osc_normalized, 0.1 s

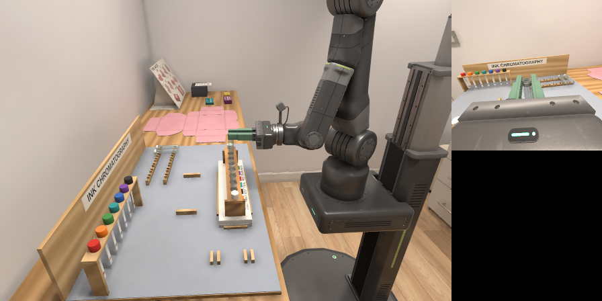R 444 16 201, 100 -9 0, -9 -100 0, 18. Base. Camera 479 782 539, -2 -89 -46, -100 3 -3

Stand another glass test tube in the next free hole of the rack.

[-0.001, 0.000, -0.026, 0.000, 0.000, 0.000, 1.00, 0.000, 0.000, 0.000]
